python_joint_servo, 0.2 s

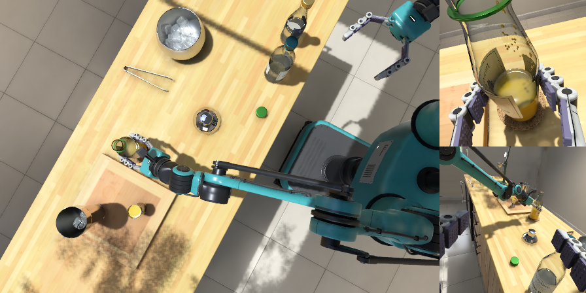R joints 30 -5 127 82 94 93, 428 -111 355, 43 89 -15, 90 -44 -6, 116. L joints 17 60 123 24 35 151, 902 378 98, 85 1 -53, 1 -100 0, 65. Torso joints 204. Camera 600 288 1101, 4 -5 -100, -88 -47 -1
right.servo_j([0.515, -0.095, 2.224, 1.424, 1.636, 1.615])
right.gripper.move(0.116)
left.servo_j([0.293, 1.054, 2.153, 0.426, 0.614, 2.636])
left.gripper.move(0.065)
torso.move(0.204)

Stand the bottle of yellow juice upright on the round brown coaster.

left.servo_j([0.293, 1.052, 2.152, 0.426, 0.614, 2.637])
left.gripper.move(0.055)
